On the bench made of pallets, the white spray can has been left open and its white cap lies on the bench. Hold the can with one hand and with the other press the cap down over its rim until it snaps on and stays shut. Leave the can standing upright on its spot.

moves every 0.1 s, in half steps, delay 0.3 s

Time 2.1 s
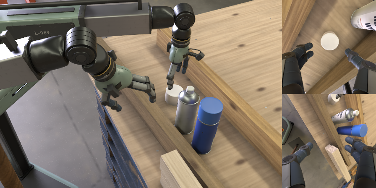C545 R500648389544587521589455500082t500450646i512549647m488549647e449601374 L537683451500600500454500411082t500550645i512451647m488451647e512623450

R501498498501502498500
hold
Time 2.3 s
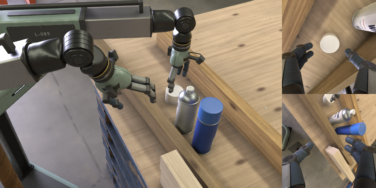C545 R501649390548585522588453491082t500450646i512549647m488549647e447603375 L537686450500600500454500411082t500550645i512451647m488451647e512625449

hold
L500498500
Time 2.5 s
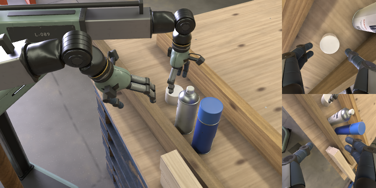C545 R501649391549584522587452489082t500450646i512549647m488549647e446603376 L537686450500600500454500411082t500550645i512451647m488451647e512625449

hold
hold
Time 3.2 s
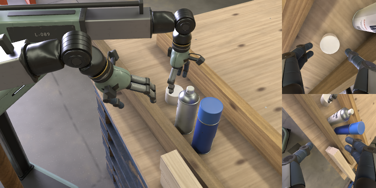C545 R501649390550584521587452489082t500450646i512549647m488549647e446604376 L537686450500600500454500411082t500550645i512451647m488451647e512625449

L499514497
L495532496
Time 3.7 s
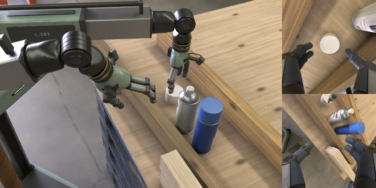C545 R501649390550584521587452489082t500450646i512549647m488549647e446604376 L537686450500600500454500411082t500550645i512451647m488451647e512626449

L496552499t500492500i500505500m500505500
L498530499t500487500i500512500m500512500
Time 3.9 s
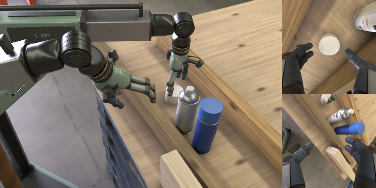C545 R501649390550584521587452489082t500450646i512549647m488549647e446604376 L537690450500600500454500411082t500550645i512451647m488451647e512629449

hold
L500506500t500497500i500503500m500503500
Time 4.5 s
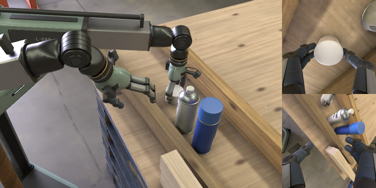C545 R501649390550584521587452489082t500450646i512549647m488549647e446604376 L537701450500600500454500411063t500540646i512460647m488460647e512637449

Lt500477495m500519497
Lt500484497i500515498m500514498
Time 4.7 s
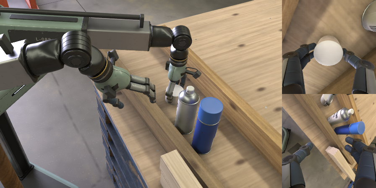C545 R501649390550584521587452489082t500450646i512549647m488549647e446604376 L537701450500600500454500411059t500537645i512461647m488461647e512638449

Lt500489499i500510499m500510499
R500500500503504499500 L499490497t500494500i500506500m500506500
R502502505508512497500 L499476497t500495500i500504500m500504500
R505510515514522492500 L499446497t500496500i500504500m500504500
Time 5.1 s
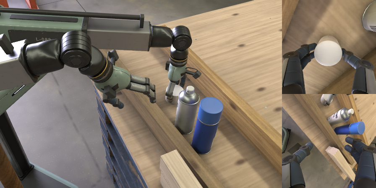C545 R501649390550584521587452489082t500450646i512549647m488549647e446604376 L537701450500600500454500411055t500535645i512463646m488463646e512638449

R509516527519532490500 L500410496i500504500m500504500
R514524535524538488500 L500382494t500493499i500505500m500505500
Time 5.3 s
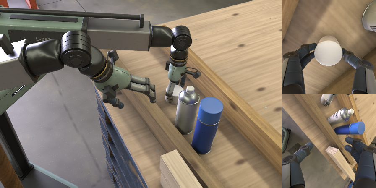C545 R501649390550584521587452488082t500450646i512549647m488549647e446604376 L537701450500600500454500411057t500537645i512463646m488463646e512638449

R516526541527540487500 L502366488t500490498i500507499m500507499
R518528541527542487500 L502362484t500489498i500508499m500508499
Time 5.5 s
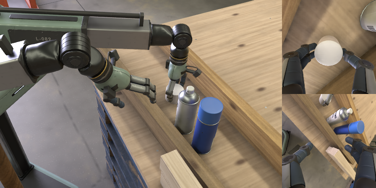C545 R501649391552583521585451483082t500450646i512549647m488549647e445605376 L537698450500600500454500411058t500538646i512462647m488462647e511635449

R520526542527542485500 L503360475i500509499
R520528542527540485500 L505364465i500508499
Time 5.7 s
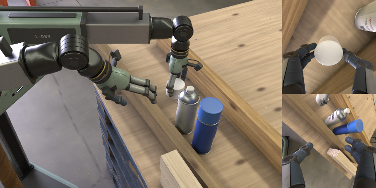C545 R502651394557580521582450471082t500450646i512549647m488549647e443608379 L537689449500600500454500411059t500538646i512462647m488462647e511628449

R520528542527540485500 L508370452t500491499
R521530540529540486500 L509386437t500492499i500507499m500507499
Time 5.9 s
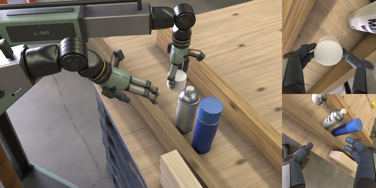C545 R504654397562576520576450458082t500450646i512549647m488549647e442611382 L537678448500600500454500411058t500537645i512462647m488462647e512619448

R523530539530540484500 L513408423
R523530539530538484500 L512434425m500506499
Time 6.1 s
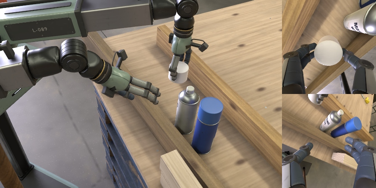C545 R506656401567572518568450446082t500450646i512549647m488549647e441615385 L537667446500600500454500411058t500537645i512462647m488462647e512610446

R524530537530538484500 L509460437t500492499i500506499
R526530538532538484500 L506480457
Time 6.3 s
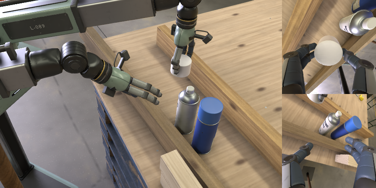C545 R508658404571568515559452435082t500450646i512549647m488549647e440619389 L538657442500600500454500411058t500537645i512462647m488462647e513602442

R529530537532538483500
R529530535532536483500
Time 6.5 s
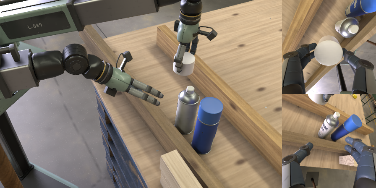C545 R510661407576564513550456425082t500450646i512549647m488549647e439623393 L539651436500600500454500411058t500538645i512462647m488462647e515596437

R533532532533536481500
R534532528533536481500 Li500507499m500507499
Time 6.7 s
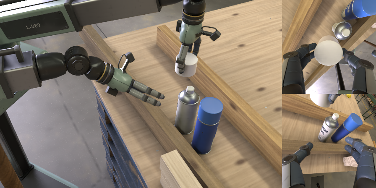C545 R511662409579561510542459419082t500450646i512549647m488549647e439627397 L540649432500600500454500411058t500537645i512462647m488462647e516594433

R536532523533536481500
R538530519533534481500 Lt500491498
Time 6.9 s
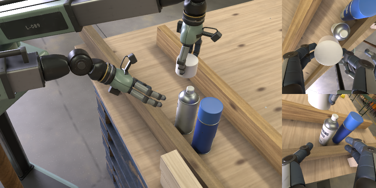C545 R515666413583555506529466410082t500450646i512549647m488549647e440631401 L540649430500600500454500411058t500537645i512462646m488462646e516594432

R536526512535534481500
R531522508532530483500
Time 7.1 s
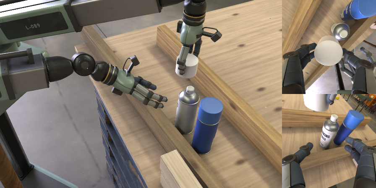C545 R517668415586551503521472406082t500450646i512549647m488549647e441636405 L540649430500600500454500411058t500538645i512462646m488462646e516594432

R523516502527526485500
R515508499520520488500
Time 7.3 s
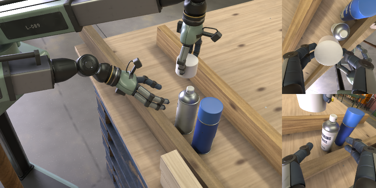C545 R521671417589546498507481402082t500450646i512549647m488549647e443640409 L540649430500600500454500411058t500538645i512462646m488462646e516594432

hold
R503500499506506496500
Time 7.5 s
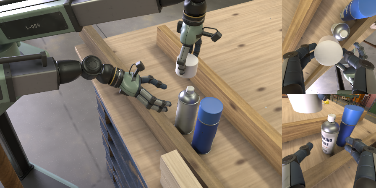C545 R523673418591542494498491400082t500450646i512549647m488549647e445644411 L540649430500600500454500411058t500538645i512462646m488462646e516594433

hold
hold
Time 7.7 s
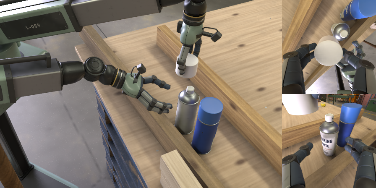C545 R525674418592539491491497400082t500450646i512549647m488549647e446646413 L540649430500600500454500411058t500537645i512462646m488462646e516594433

hold
hold
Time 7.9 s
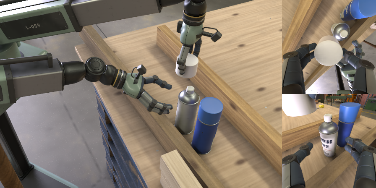C545 R526674418592538489489500401082t500450646i512549647m488549647e447647414 L540649430500600500454500411058t500537645i512462646m488462646e516594433

hold
hold
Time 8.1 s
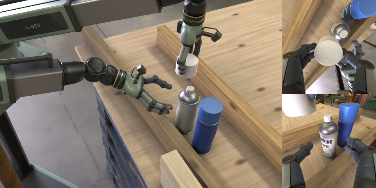C545 R526674418592537489489500401082t500450646i512549647m488549647e447647414 L540649430500600500454500411058t500537645i512462646m488462646e516594433

L499498497
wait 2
R510502497 L499498491
R521508495 L501498486
R539514494 L503498469
R552520492 L506498457
R561522492 L508500447
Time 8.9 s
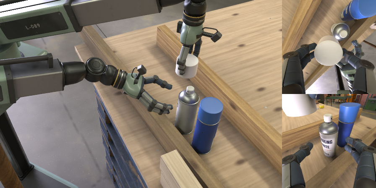C545 R526674418592537489489500401082t500450646i512549647m488549647e447647414 L540649430500600500454500411058t500537645i512462646m488462646e516594432

R564524490 L508504445
R552520492 L507514449
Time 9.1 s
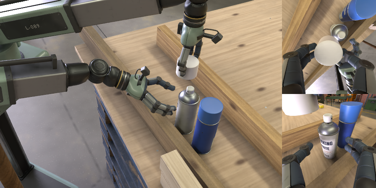C545 R529676418592537489489500401082t500450646i512549647m488549647e449648414 L540649428500600500454500411058t500537645i512462646m488462646e516594431

R537514493t500508500i500494500m500494500 L505524455
R521508495t500514500i500488500m500488500 L503532465
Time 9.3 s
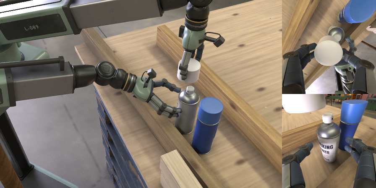C545 R534678417592537489489500401082t500450646i512549647m488549647e454650414 L541649423500600500454500411058t500537645i512462646m488462646e517594428

Ri500488500m500488500 L502536477
R504500500t500499500i500498500m500498500 L501530487
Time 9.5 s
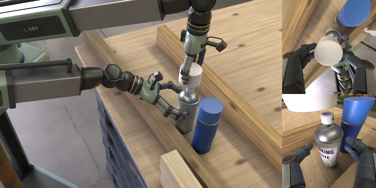C545 R539680416592537489489500401082t500450646i512549647m488549647e459651414 L542650419500600500454500411058t500537645i512462646m488462646e518595424

Rt500506499i500494499m500494499 L500522494t500490499i500508499
Rt500519496i500485498m500485498 Lt500488498i500509499m500509499
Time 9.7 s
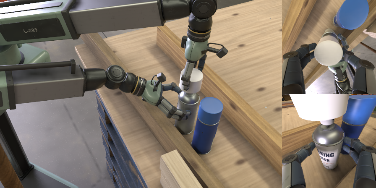C545 R540680416592537489489500401071t500456646i512544647m488544647e461652414 L542653417500600500454500411058t500537645i512462646m488462646e518597421

Rt500532491i500475495m500475495 Lt500486498i500510499m500510499
Ri500476495m500475495 L498500499t500485498i500511499m500511499
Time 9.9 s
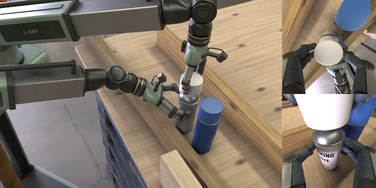C545 R541680416592537489489500401064t500459646i512540647m488540647e462652414 L542656416500600500454500411059t500538645i512462646m488462646e518600420

Rt500530491i500475494m500474494
Rt500527493i500477495m500477495 Li500512499
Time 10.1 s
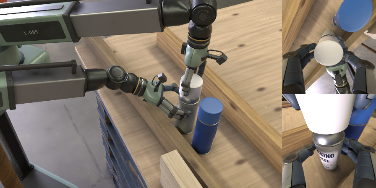C545 R541681416592537489489500401059t500462645i512538646m488538646e462653414 L542657416500600500454500411059t500538645i512462646m488462646e518601420

Rt500524494i500479496m500479496
Rt500522495i500481497m500481497 L498502499t500477495i500519497m500519497
Rt500521496i500482497m500482497 L499512502t500466489i500527494m500527494
Rt500520496i500483497m500483497 L499522502
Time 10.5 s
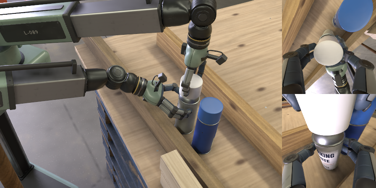C545 R541681416592537489489500401058t500462645i512537646m488537646e462653414 L542657416500600500454500411060t500538645i512462647m488462647e518601420

L499528502
L498530499t500468490i500526494m500525494
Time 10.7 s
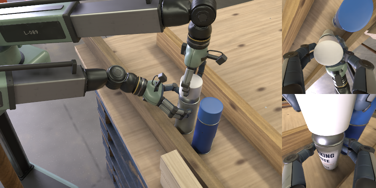C545 R541681416592537489489500401058t500462645i512537646m488537646e462652414 L542658416500600500454500411059t500538645i512462647m488462647e518601420

L498532499t500470491i500525495m500525495
L498530499
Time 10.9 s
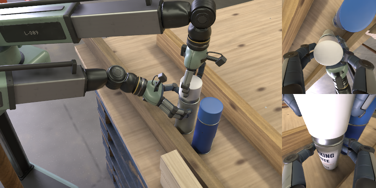C545 R541681416592537489489500401058t500462645i512537646m488537646e462652414 L542659416500600500454500411058t500537645i512462647m488462647e518602420

R499498497 L498532499t500471492i500524495m500524495
L500534500m500523495
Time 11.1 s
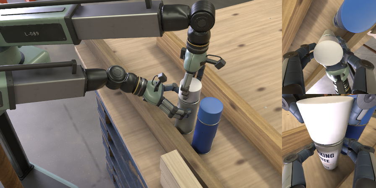C545 R541680416592537489489500401058t500462645i512537646m488537646e462652414 L542662416500600500454500411058t500537645i512462647m488462647e518605421

Li500523495
L500522500
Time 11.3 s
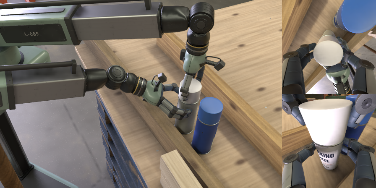C545 R541680416592537489489500401058t500462645i512537646m488537646e462653414 L542663416500600500454500411058t500537645i512462647m488462646e518606421

L500506500
L500496500
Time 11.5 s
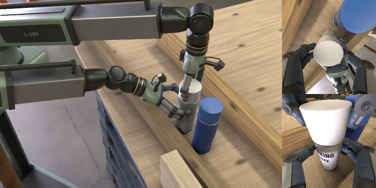C545 R541680416592537489489500401058t500462645i512537646m488537646e462653414 L542663416501600500454500411058t500537645i512462646m488462646e518606421

L500490500
L498490499t500470491i500524495m500524495
L498490499
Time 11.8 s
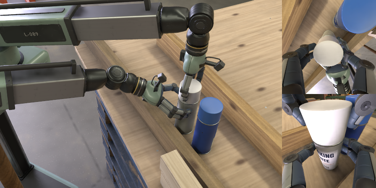C545 R541681416592537489489500401058t500462645i512537646m488537646e462653414 L542663416501600500454500411058t500537645i512462646m488462646e518606421

hold
hold
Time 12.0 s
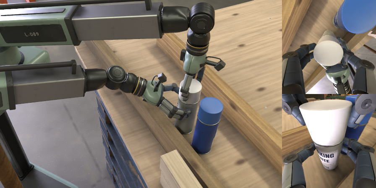C545 R541681416592537489489500401058t500462645i512537646m488537646e462653414 L542663416500600500454500411058t500537645i512462646m488462646e518606421

L498492499
hold
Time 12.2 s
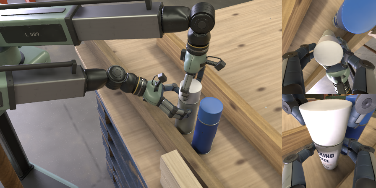C545 R541680416592537489489500401058t500462645i512537646m488537646e462652414 L542663416500600500454500411058t500537645i512462646m488462646e518606421

hold
L498496499
Rt500515497i500488498m500487498 L498498499t500476494i500519497m500519497
Rt500505500i500496500m500496500 Lt500492499i500506500m500506500
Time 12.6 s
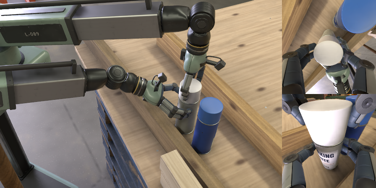C545 R541680416592537489489500401058t500462645i512537646m488537646e462652414 L542662416500600500454500411058t500537645i512462646m488462646e518605421

Rt500499500i500501500m500501500 L498498499t500501500i500499500m500499500
Rt500497500i500503500m500503500 Lt500503500i500497500m500497500
R498498499t500496500i500505500m500505500 L498496499t500505500i500495500m500495500
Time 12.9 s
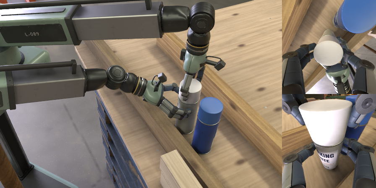C545 R541680416592537489489500401059t500461645i512537646m488537646e462652414 L542663416500600500454500411059t500538645i512461646m488461646e518606421

R494496500t500484500i500517500m500517500 L498492499t500517500i500483500m500483500
R485492501t500484500 L498488499t500518500i500483500m500485500
R469484503t500489500m500511500 L499476497t500512500i500490500m500490500
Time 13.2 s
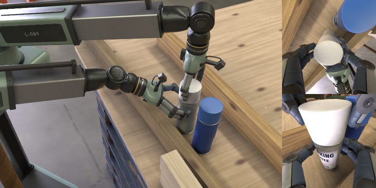C545 R541680416592537489489500401062t500460645i512538647m488538647e462652414 L542662416500600500454500411062t500539645i512460646m488460646e518605421

R453478505i500504500 L499464497t500504500
R433470506i500501500 L501446498i500501500
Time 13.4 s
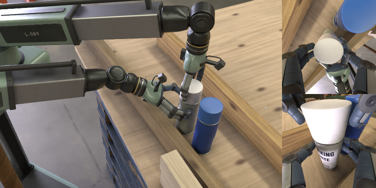C545 R541680416592537489489500401072t500455646i512544647m488544647e462652414 L542662416500600500454500411073t500545645i512455647m488455647e518605421

R417466509 L499432497
R408462510 L498422499
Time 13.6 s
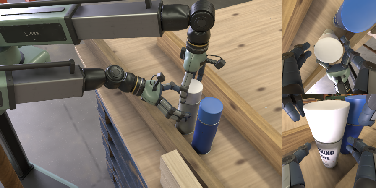C545 R539680416592537489489500401093t500444646i512554647m488554647e460652414 L542661416500600500454500411095t500556645i512444647m488445647e518604421

R406460511 L498422499
R420466508 L498434499
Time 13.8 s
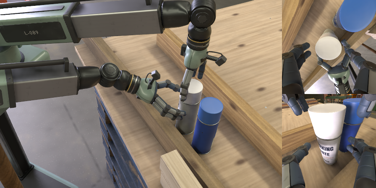C545 R535678417592537489489500401094t500444646i512555647m488554647e456650414 L542658416500600500454500411095t500556645i512444647m488445647e518601421

R440474507 L500450500
R464484503 L501470498
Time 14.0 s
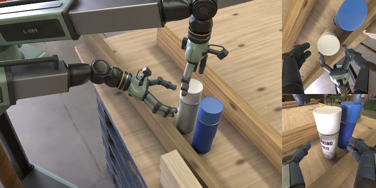C545 R528675418592537490489500401094t500444646i512555647m488554647e449648414 L542652416500600500454500411095t500556645i512445647m488445647e518596420

L501484498
R494496500
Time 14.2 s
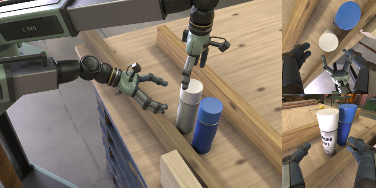C545 R520672419592537490489500401094t500444646i512555647m488554647e442645414 L542646416500600500454500411095t500557645i512445647m488445647e518591420

hold
hold
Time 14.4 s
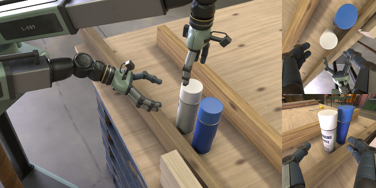C545 R516670419592537489489500401094t500444646i512555647m488554647e438644414 L542643416500600500454500411095t500557645i512445647m488445647e519589421

hold
hold
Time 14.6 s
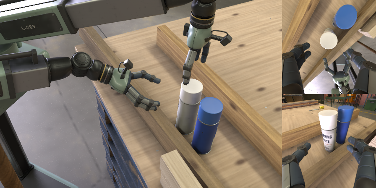C545 R516670419592537489489500401094t500444646i512555647m488554647e437643414 L542642416500600500454500411095t500557645i512445647m488445647e519588420

hold
hold
